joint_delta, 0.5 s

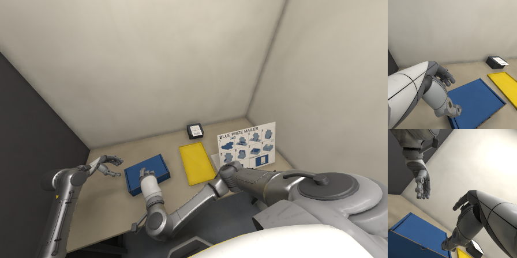R joints 35 16 -95 103 -47 -98 99, 477 68 993, 68 3 -73, 73 4 68, 57, tips 10 0 134, 16 101 135, 7 47 81, -10 43 72. L joints 12 23 -9 109 46 -70 32, 605 199 981, -8 -61 -79, -100 5 6, 59, tips 12 -12 134, 25 -87 135, 6 -88 135, -11 -88 132. Torso joints 897. Base. Head -23 44. Camera 131 -30 1600, 67 -28 -69, -38 -92 0

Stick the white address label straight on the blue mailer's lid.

R494650546496498531591472t504520500i500480500m500500500r500500500 L520550443466546507341484t502492500i500509500m500510500r500510500 B500500500 E501500
